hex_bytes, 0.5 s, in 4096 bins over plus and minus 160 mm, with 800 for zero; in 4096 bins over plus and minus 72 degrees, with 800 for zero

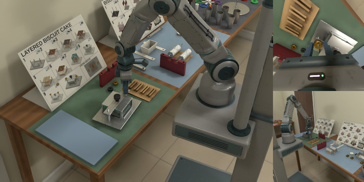R -40 1097 1327, -1 100 0, 10 0 -100, 37. Base. Camera 1982, 1 64 77, 100 -1 0

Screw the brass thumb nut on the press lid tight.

8058018047FC80C599AAF800800800
